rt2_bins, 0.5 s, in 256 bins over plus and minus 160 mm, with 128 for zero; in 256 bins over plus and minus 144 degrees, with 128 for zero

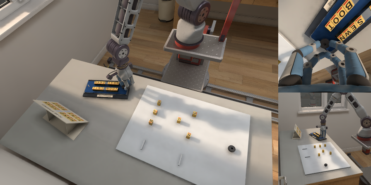R 718 -230 43, -1 0 -100, -51 -86 0, 19, tips 18 -17 146, 18 18 146, -18 5 145, -18 -4 145. Camera 1184 109 758, -50 -29 -82, -39 92 -8

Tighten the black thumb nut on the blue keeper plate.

0 132 132 128 128 128 106 246 128 128 128 128 128 128 128 128 128 128 128 128
